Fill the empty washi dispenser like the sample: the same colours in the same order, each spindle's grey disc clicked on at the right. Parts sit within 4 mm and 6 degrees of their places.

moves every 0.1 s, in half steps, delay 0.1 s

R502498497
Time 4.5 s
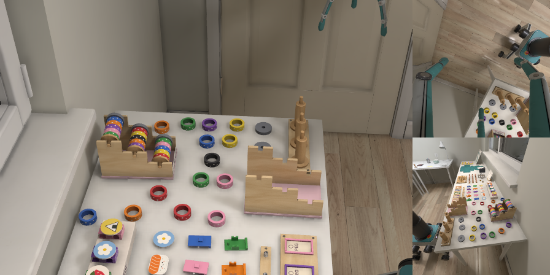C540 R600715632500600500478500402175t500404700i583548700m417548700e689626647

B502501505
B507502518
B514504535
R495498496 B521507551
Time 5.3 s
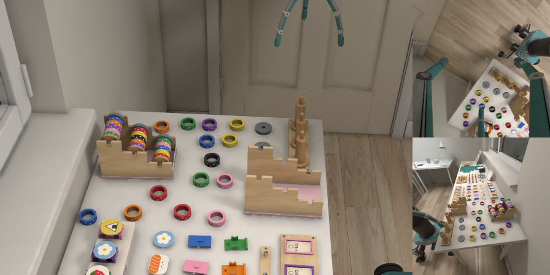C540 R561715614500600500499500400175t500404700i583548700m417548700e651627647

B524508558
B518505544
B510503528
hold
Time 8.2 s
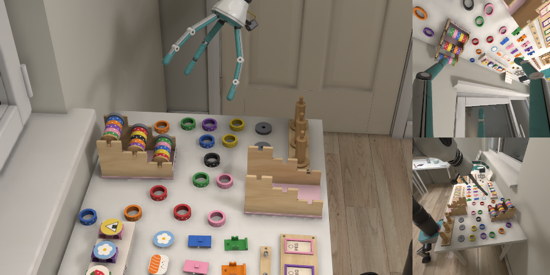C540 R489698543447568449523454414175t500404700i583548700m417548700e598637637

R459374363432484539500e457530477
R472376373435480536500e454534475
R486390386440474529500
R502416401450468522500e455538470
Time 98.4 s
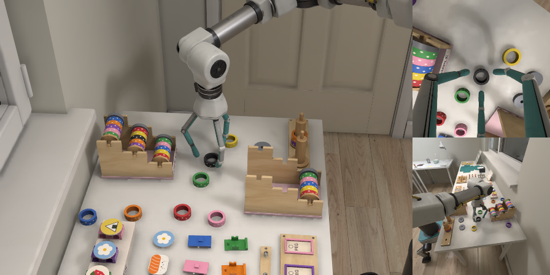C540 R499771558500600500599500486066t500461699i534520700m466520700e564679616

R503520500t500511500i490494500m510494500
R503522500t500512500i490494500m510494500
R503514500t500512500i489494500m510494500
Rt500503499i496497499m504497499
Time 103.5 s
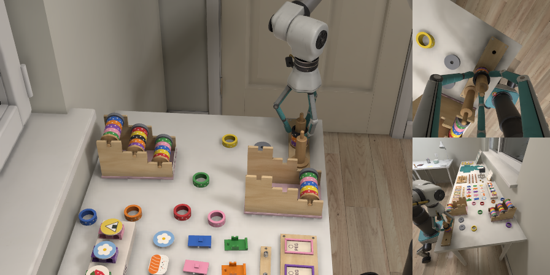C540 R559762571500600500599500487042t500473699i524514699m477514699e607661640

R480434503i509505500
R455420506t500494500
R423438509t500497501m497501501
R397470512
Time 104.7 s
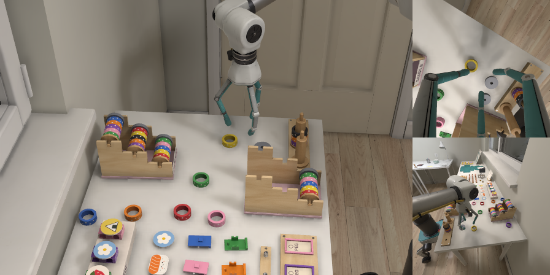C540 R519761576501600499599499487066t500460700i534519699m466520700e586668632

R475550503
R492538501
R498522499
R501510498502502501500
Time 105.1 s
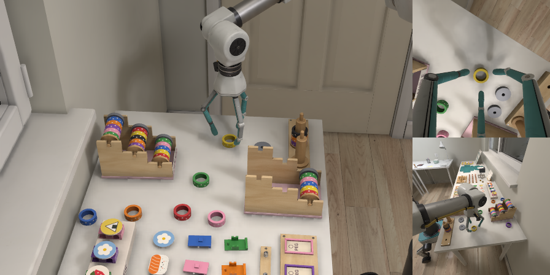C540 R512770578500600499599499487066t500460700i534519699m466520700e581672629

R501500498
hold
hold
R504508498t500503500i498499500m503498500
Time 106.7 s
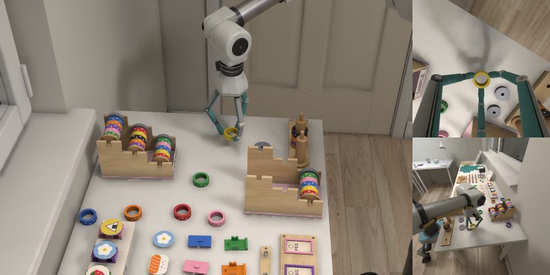C540 R514767578500600500599500486037t500476698i522513699m478513699e582672630

R609408483
R621416479
R624420479
R626420480
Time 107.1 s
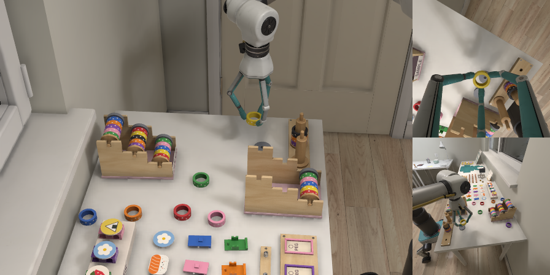C540 R531752575499600500599501486037t500476698i522513699m478513699e592665635

R626422480
R626432480
R621450479
R589494485
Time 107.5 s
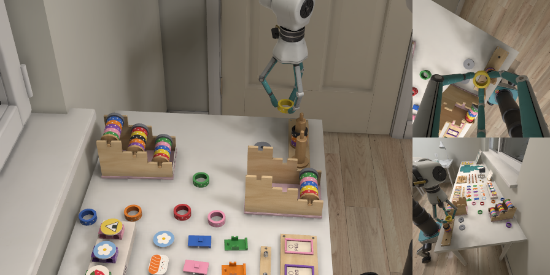C540 R551740572499600500599501486037t500476698i522513699m478513699e606659640

R553536490
R519554495
R506550499
R501528498
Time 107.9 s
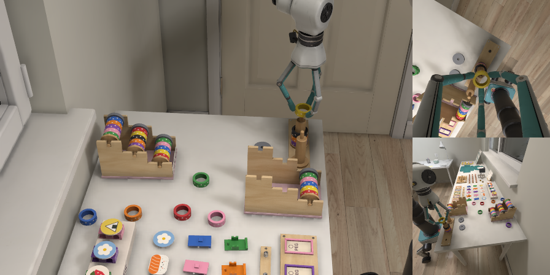C540 R560745570500600500599500486037t500476698i522513699m478513699e612657641

hold
hold
hold
hold
R500506497
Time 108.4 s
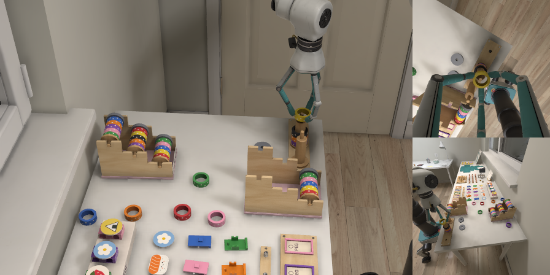C540 R560747571500600500599500486037t500476698i522513699m478513699e611658641

R497518498
R497536498
R498548499
R501546498
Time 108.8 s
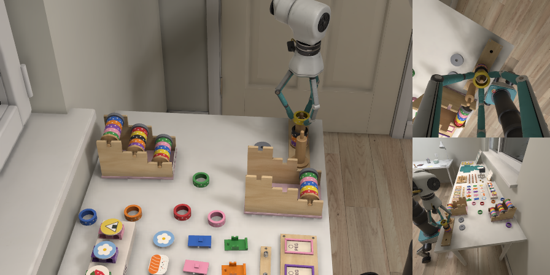C540 R559751570500600500599500486037t500476698i522513699m478513699e610658640

R501536498
R501520498
hold
hold
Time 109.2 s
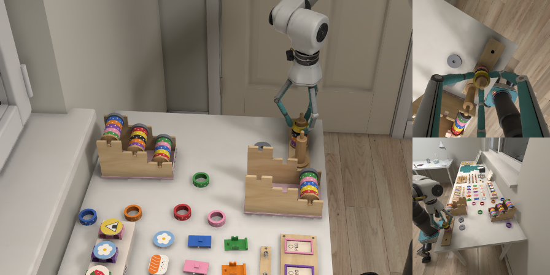C540 R559757571500600500599500486037t500476698i522513699m478513699e608660640

Rt500517496i475485490m527487491
R504498498
hold
hold
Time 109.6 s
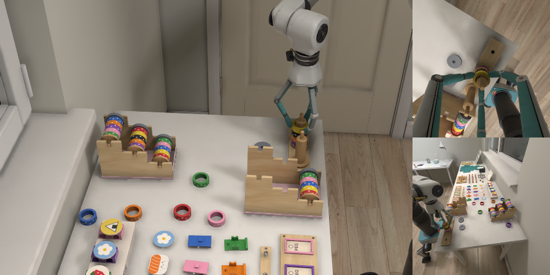C540 R559757571500600500599500486037t500476699i522512699m479513699e608660640

R502502497t500513496i481489493m520490493
R501504498t500504499i493496498m507496498
R501504498t500499500i501500500m499500500
Rt500499500i501501500m499501500
Rt500498500i501501500m499501500
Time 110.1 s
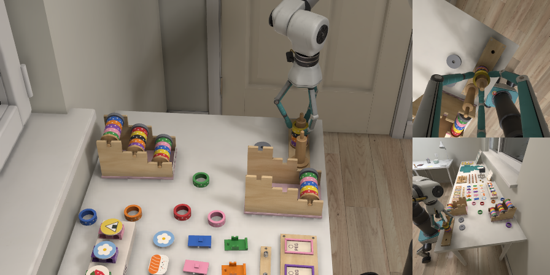C540 R559758571500600500599500486039t500474699i523513699m478513699e608660640

R502492497t500498500i501501500m499501500
R502476497t500494500i504503500m495503500
R501452496t500489500i509506500m490505500
R493418490
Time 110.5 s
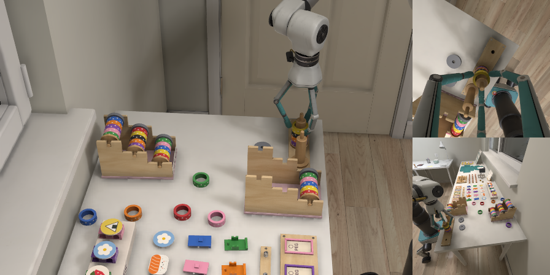C540 R559757571500600500599500486045t500471699i525515699m475515699e608660640

R477396480i506503500m494503500
R450398460t500498501
R426418439
R405450423e372532460
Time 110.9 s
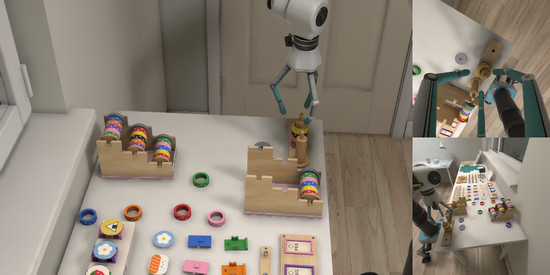C540 R556743568500600500599500486065t500462699i534519699m467519699e606659640

R394476414e362530447
R391496412
R391508412
R391516412
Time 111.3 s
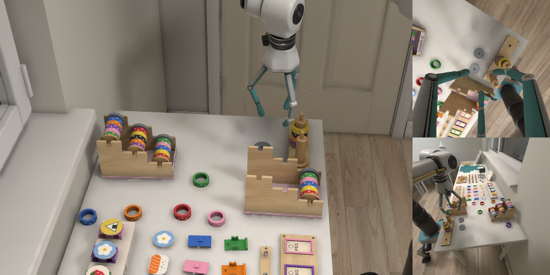C540 R539738556500600500599500486065t500461700i534519699m466520699e584665632

R391518412
R391518412
R392518410e407518414
R391518412
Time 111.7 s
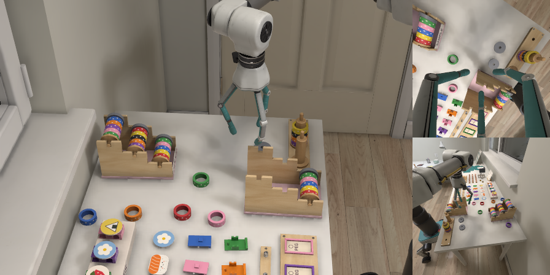C540 R521741542501600500599499486065t500461700i534519699m466520699e564670618

R391518412
R391520412
R393526413
R396538415
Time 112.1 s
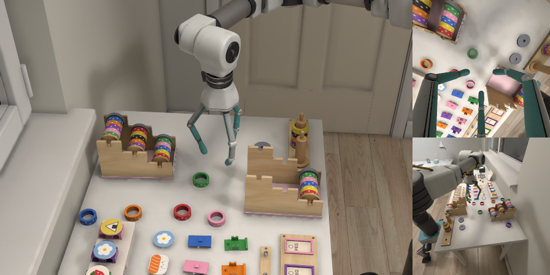C540 R503744528501600500599499486065t500461700i534519699m466520699e550672602

R402554420
R418578432
R434596447
R460600467
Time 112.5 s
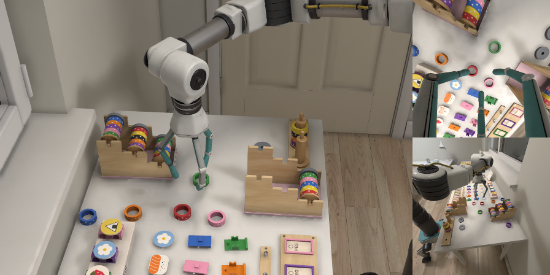C540 R486752515501600500599499486065t500461700i534519699m466520699e540676585

R481592483
R495570494
R501548498
R501524498
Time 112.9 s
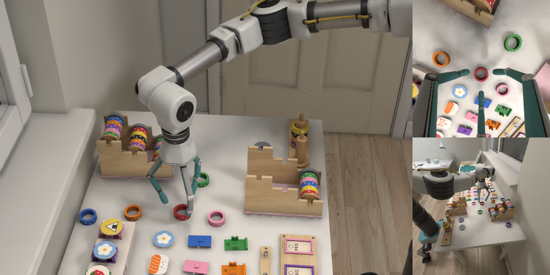C540 R481768511501600500599499486065t500461700i534519699m466520699e538683577

hold
R501502498
hold
hold
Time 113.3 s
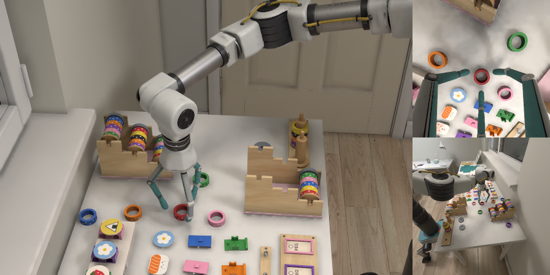C540 R480771510500600500599500486065t500461700i534519699m466520699e539685577

hold
R504510501t500506500i495498500m504497500
R506520499500498500500t500511500i491495500m509494500
R506522502t500512500i490494500m510494500
R504514498t500512500i490494500m510494500
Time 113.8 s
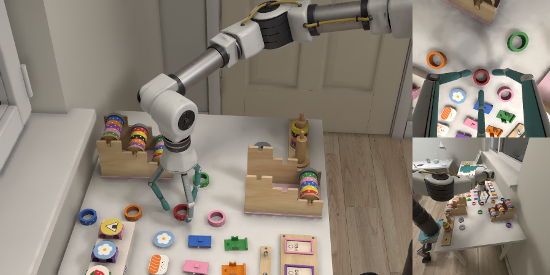C540 R481773511500600500599500486056t500467700i530518699m470517699e539685577

Rt500506500i496498500m504498500
Rt500501500i500500501m500501500
R503498500t500507497i491494497m510495497
R503492500t500515495i481488493m520488493
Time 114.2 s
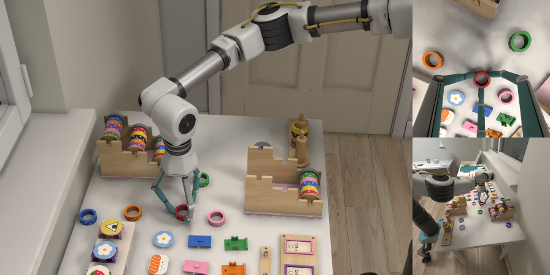C540 R481775511500600500599500487040t500475700i524514700m476514700e539686577

R503474500t500521493i473484489m527484490
R504448501
R516416509
R531392521t500519494
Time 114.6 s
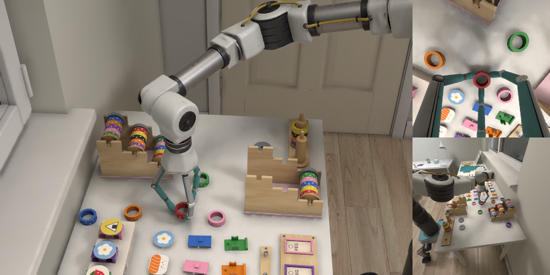C540 R481772511500600500599500487036t500477699i522513699m478513699e539685577

R554388538
R574396554
R590412566
R600426574
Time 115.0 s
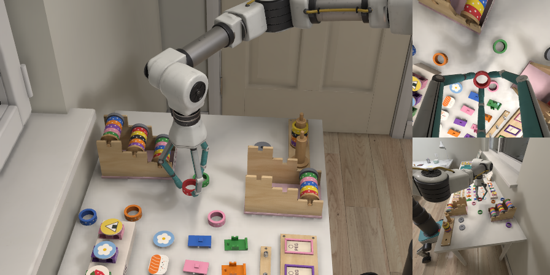C540 R488755516499600500599500487036t500477698i522513699m478513699e542678587

R606438579e562468603
R609448581
R611452582
R614454582
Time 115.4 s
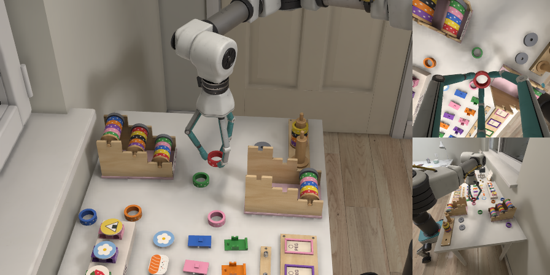C540 R504745528499600500599501487036t500477698i522513699m478513699e551673604

R611454582
R611454582i473486490
R611454582
R612456581
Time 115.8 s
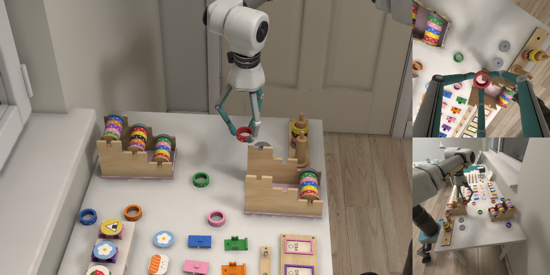C540 R522738542499600500599501487036t500478698i522513699m478513699e566668620

R611456582
R614460582
R612472583
R612490581
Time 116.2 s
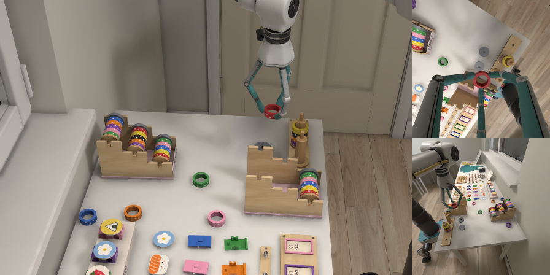C540 R540731556499600500599501487036t500478698i522514699m478513699e585663632

R600526574
R582562560
R554584538
R529588517
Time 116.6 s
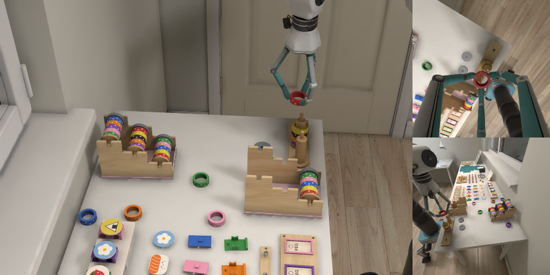C540 R556733568499600500599501487036t500478698i522514699m478513699e608658640

R510570503
R503550500
R501526498t500518495i474484490m527485490
hold
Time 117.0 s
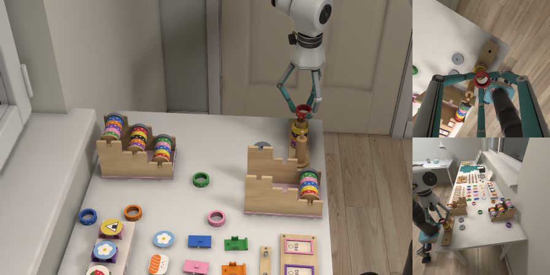C540 R560746571500600500599500487036t500478698i522514699m478513699e612658641

hold
hold
hold
R500510497
R495522496
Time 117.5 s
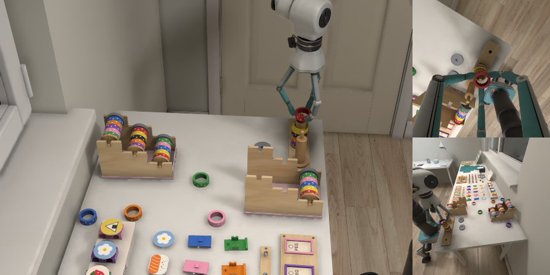C540 R560747571500600500599500487036t500478698i522513699m478513699e611658641

R495532496
R497532498
R500522497
hold
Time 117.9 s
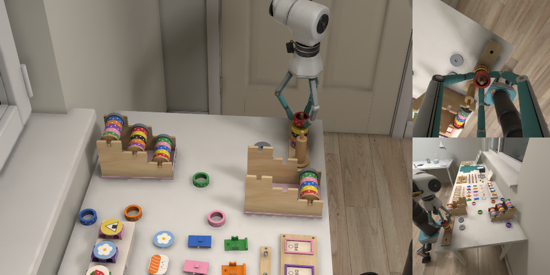C540 R559752571500600500599500487036t500478698i522513699m478513699e609659640

Ri473486490
hold
R504498498
hold
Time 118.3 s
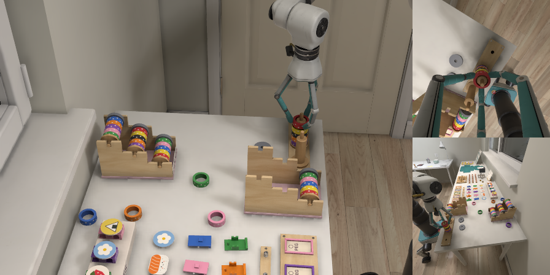C540 R558754571500600500599500487036t500478698i522514699m478513699e609659640

hold
R501502498t500513497i479489493m520488493
R501504498t500504499i493496498m507496498
R501506498t500499500i501500500m500501500
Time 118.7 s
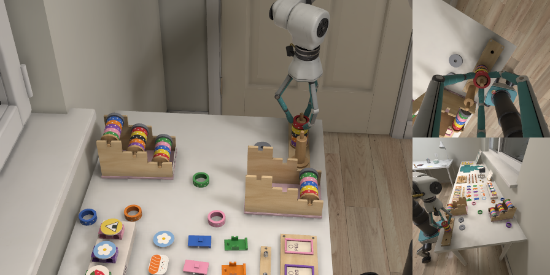C540 R559754571500600500599500487037t500477699i522514699m478513699e609659640

Rt500499500i501501500m499501500
R502498497t500499500i501501500m499501500
R501492498t500498500i501501500m498501500
R500476497502496501500t500493500i505503500m495503500
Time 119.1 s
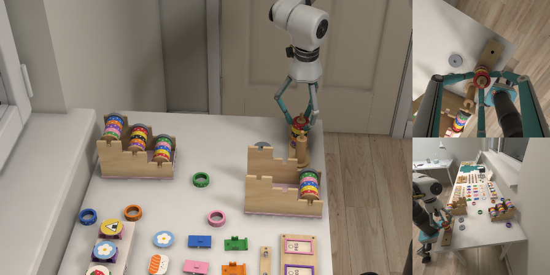C540 R559755571500600500599500487041t500475699i524515699m476514699e609659640

R491458498502492501500t500487500i510505500m490505500
R464452495500484500500t500484500i513507500m488507500
R429460494500478500500i509504500m491505500
R403496492500476500500
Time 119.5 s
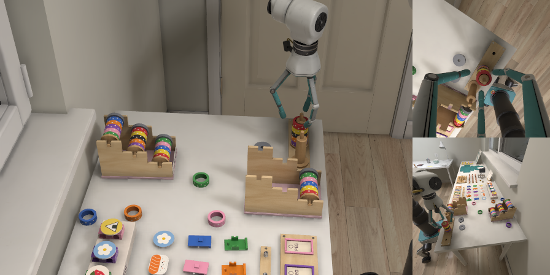C540 R556749571500600500600500492068t500460699i535521699m465520699e608659640

R395536493500476500500
R408574492500476500500e425534476
R426596494500478500500e439534478
R452598496500480503500e455528480
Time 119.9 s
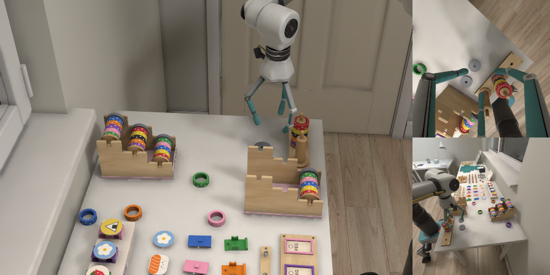C540 R540755570501600500600499506073t500457699i537521699m463522699e596664637

R474588498500486503500e471526485
R490566500500490503500e486518492
R498546499e494508498
R501524498e498504499
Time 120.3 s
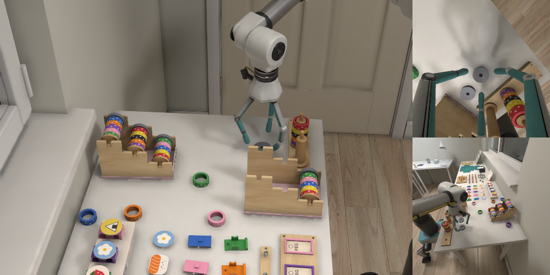C540 R534769570500600500599500514073t500457699i537521699m463522699e589669634

Rt500500501
hold
hold
R501512498t500503500i498499501m502498501
R501524498t500508500i493496501m507496501
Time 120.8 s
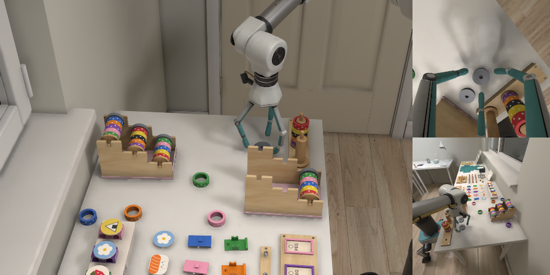C540 R534771570500600500599500515073t500457700i537521699m463522699e589669634

R502526497t500512500i490494500m510494500
R503516500t500512500i489494500m511494500
R504506498t500512500i489494500m511494500
Rt500504499i495497499m505497499
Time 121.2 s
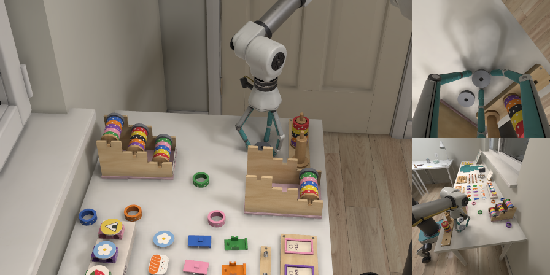C540 R534775570500600500599500515051t500469700i528516700m472516700e588671633

R502496497t500510497i487492496m513492496
R501492498t500517494i478487492m522487492
R501474498t500521493i473485490m526486490
R501450498t500520494m525486491
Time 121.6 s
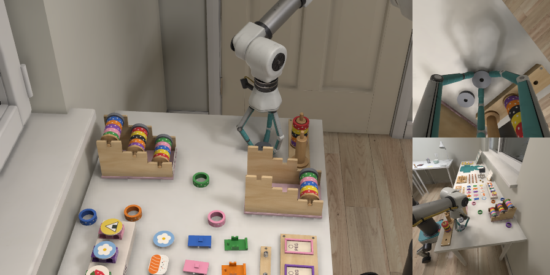C540 R534775570500600500599500515040t500474699i523514699m477513699e588671633

R501416498i474484490
R504386498500502500500t500518495i474483490m525486491
R518370493500504500500
R536368492500506500500
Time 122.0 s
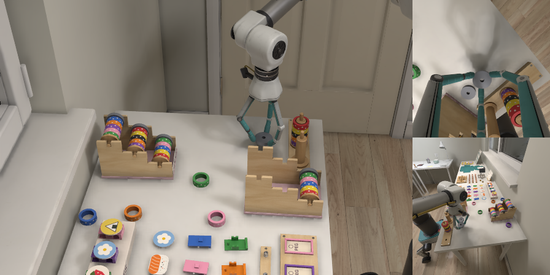C540 R534765570500600500599500514039t500476698i523514699m477513699e590668634

R565384487500506500500
R592402482501506498500m526487491
R615428477501506498500
R624450476501506498500
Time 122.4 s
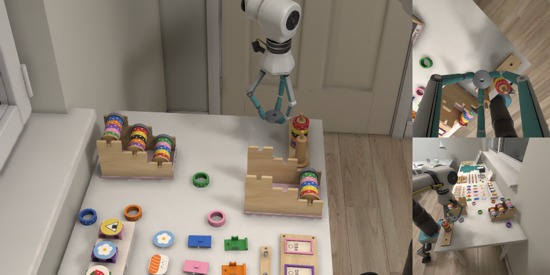C540 R542745568499600500599501511039t500475698i523514699m477513699e597662637

R613478478500506500500
R592500482
R555518487
R529524492500502497500
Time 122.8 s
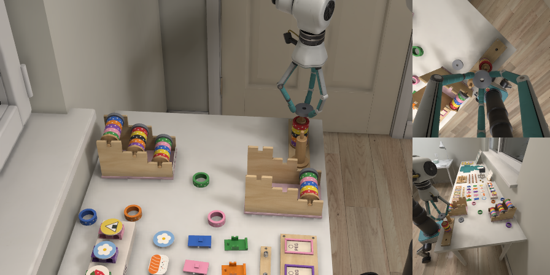C540 R561740565499600500600501508039t500475698i524514699m478513699e607659640

R511520496
hold
hold
hold
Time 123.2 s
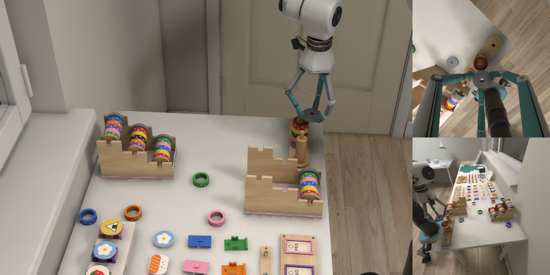C540 R564743564500600500600500507039t500475698i524514699m478513699e607659640

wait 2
R487498513t500517496i473484490m526488491
R474500528
R468502536
R473502532
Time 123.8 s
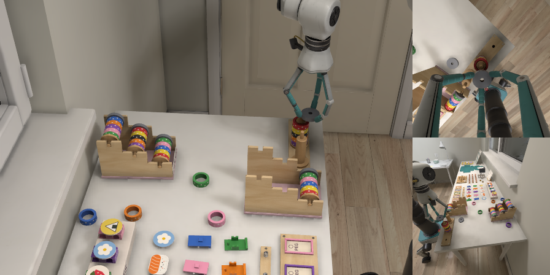C540 R562744566500600500600500507039t500475698i524514699m478514699e608659640

R484504521
R493504510
R499506502
R501508498
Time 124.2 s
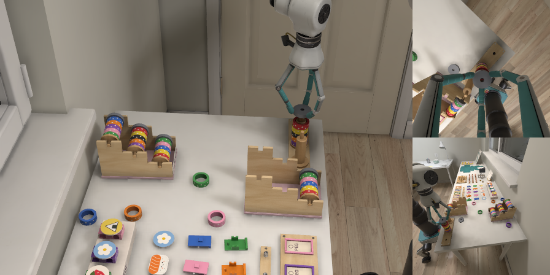C540 R559744570500600500600500507039t500475698i524514699m478514699e610658640

R502508497
R502508497
R502506497
hold
